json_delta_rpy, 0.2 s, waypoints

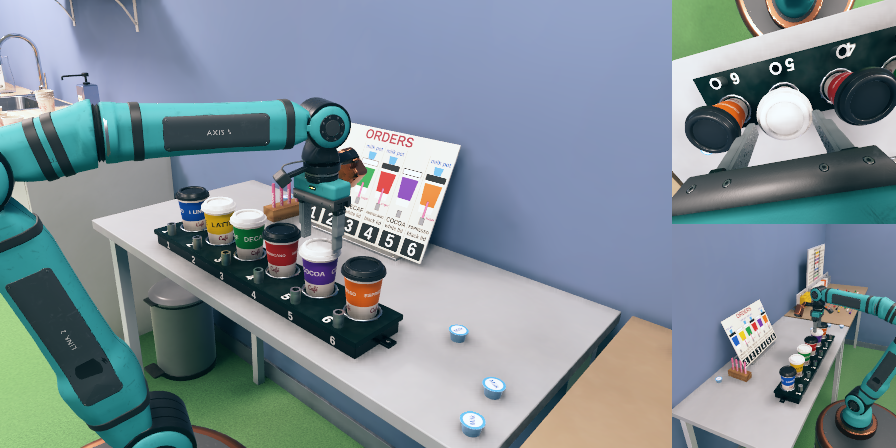R 411 15 159, 0 0 -100, -39 92 0, 76. Base. Camera 60 -871 572, 37 85 -37, 92 -39 2

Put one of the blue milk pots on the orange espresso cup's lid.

{"arm": {"position": {"x": 17.9, "y": -38.8, "z": 21.2}, "grip": 0.59}, "base": {"forward": -0.1, "left": 0.1, "turn_left": 0.0}}
